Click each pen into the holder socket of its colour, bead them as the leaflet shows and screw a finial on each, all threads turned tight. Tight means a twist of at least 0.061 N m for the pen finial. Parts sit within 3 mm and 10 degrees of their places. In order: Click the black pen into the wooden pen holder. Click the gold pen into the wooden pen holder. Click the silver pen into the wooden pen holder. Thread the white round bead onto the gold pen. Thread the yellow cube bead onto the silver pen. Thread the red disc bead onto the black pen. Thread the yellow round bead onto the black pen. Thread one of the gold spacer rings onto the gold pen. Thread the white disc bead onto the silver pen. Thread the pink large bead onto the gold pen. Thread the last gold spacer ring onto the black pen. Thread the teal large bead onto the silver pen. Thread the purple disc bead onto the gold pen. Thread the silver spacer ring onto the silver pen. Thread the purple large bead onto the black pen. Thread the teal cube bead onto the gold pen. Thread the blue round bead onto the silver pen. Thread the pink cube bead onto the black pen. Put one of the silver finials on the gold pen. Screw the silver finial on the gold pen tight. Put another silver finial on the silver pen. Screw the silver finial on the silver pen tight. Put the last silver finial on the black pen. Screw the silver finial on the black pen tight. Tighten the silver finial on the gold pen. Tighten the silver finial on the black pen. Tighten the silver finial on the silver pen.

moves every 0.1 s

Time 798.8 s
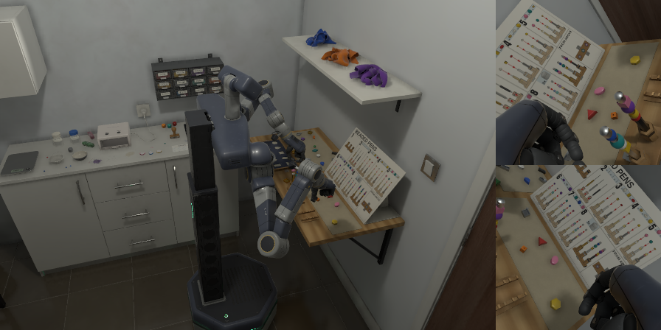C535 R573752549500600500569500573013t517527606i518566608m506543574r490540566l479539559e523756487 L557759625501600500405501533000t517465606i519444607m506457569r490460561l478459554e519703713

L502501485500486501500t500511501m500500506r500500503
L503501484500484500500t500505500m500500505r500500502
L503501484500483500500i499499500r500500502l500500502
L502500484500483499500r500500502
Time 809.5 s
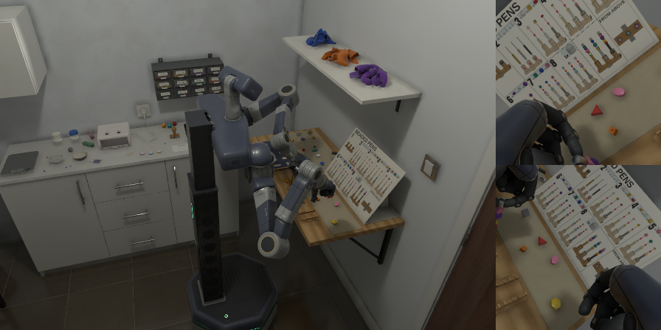C535 R573752549500600500569500573013t517527606i518566608m506543574r490540566l479539559e523756487 L562765604500600500402500478001t519465606i520443608m506456567r490460559l479460554e547693671

L499500500499540500500t501489494i501512493m500500497r500499497l500499498
L499500500499539499500t500487493i502514492m500500497l500499498
L499500500500524499500t499485491i503515490m500499498l500499498
L499500500500509500500t499483490i504517488r499499499
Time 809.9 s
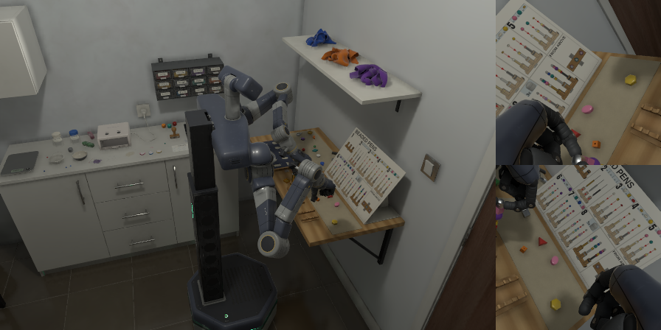C535 R573752549500600500569500573013t517527606i518566608m506543574r490540566l479539559e523756487 L563765604500600500403500522001t521465606i519443608m506456563r490459557l478458552e542696687

Lm500499499
L498500500r499498499
L498500500500501500500t498484490
L499500500500511500500e494501511
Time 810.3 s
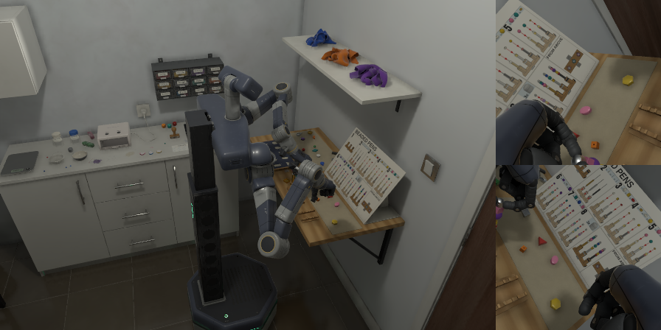C535 R573752549500600500569500573013t517527606i518566608m506543574r490540566l479539559e523756487 L563765604500600500403500526001t521465606i518443608m506455563r490457556l478458551e542696688

L499500500500520500500
L499500500499515499500
Lt497486492i503516490
L499500501500501500500t497484490i504517488
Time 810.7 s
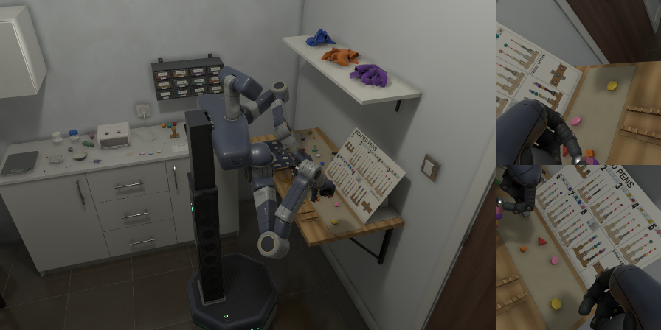C535 R573752549500600500569500573013t517527606i518566608m506543574r490540566l479539559e523756487 L563765604501600499410501543001t521465606i519443608m506455563r490457556l478458551e538698693

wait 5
L498501502
hold
hold
Lt498488493i503514491
Lt499496498i501505497
Lt500501500i500499500
Lt500503500i500498500
